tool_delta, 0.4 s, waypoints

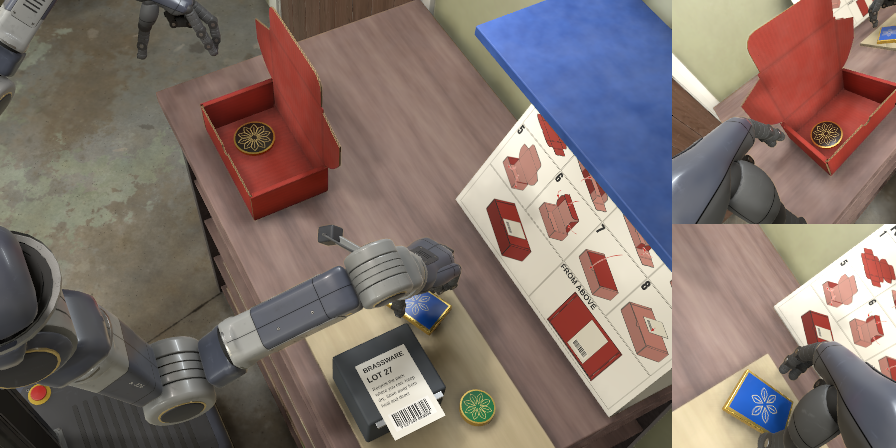R 121 1054 562, 5 100 -4, 63 0 78, 71, tips 15 4 125, 24 90 125, 6 91 125, -10 40 66, -21 39 60. L -263 971 967, 3 97 -25, -99 0 -12, 96, tips 15 12 123, 23 -106 124, 6 -106 125, -10 -40 66, -22 -39 59. Base. Camera 1878, 0 84 54, 100 0 0

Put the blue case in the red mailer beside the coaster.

R503501540498502500501t500500500i500500500m500500500r499500500l500500500 L500500500500500500500t500500501i500500500m500500500r500500500l500500499 B500500500
